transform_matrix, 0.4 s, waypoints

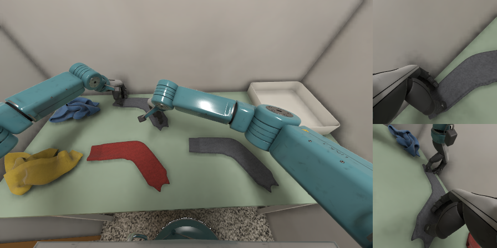R 562 123 820, 0 0 -100, 87 50 0, 33, tips 15 23 124, 21 71 125, 4 72 125. L 682 313 816, 0 0 -100, -100 2 0, 38, tips 16 -20 124, 21 -73 126, 4 -74 125. Base. Head 0 52. Camera 181 0 1264, 61 0 -79, 0 -100 0
right matrix: -0.499 0.867 0.000 0.562 0.867 0.499 -0.003 0.123 -0.002 -0.002 -1.000 0.820; gripper: 0.033; thumb: 0.015 0.023 0.124; index: 0.021 0.071 0.125; middle: 0.004 0.072 0.125
left matrix: -0.017 -1.000 0.001 0.682 -1.000 0.017 -0.001 0.313 0.001 -0.001 -1.000 0.816; gripper: 0.038; thumb: 0.016 -0.020 0.124; index: 0.021 -0.073 0.126; middle: 0.004 -0.074 0.125
base: 0.000 0.000 0.000
head: 0.000 0.908

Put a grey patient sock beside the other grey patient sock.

right matrix: -0.499 0.867 0.000 0.562 0.867 0.499 -0.003 0.123 -0.002 -0.002 -1.000 0.817; gripper: 0.034; thumb: 0.015 0.022 0.124
left matrix: -0.017 -1.000 0.002 0.682 -1.000 0.017 0.000 0.313 0.000 -0.002 -1.000 0.814; gripper: 0.039; middle: 0.004 -0.073 0.125
